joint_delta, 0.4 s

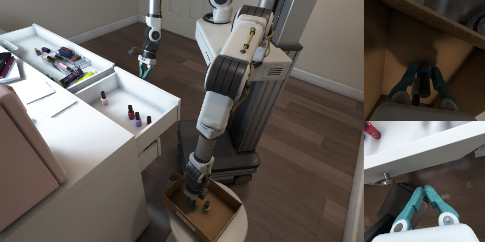R joints 13 51 19 125 -17 -12 -31, 411 -83 682, 30 30 -91, 71 -71 0, 0. L joints 58 89 3 87 -29 5 -74, 249 452 481, 0 0 -100, -71 -71 0, 26. Torso joints 561. Camera 376 801 1252, -13 -70 -71, -99 14 4

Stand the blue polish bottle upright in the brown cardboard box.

R500499500500500501500500 L497503499498501500502524
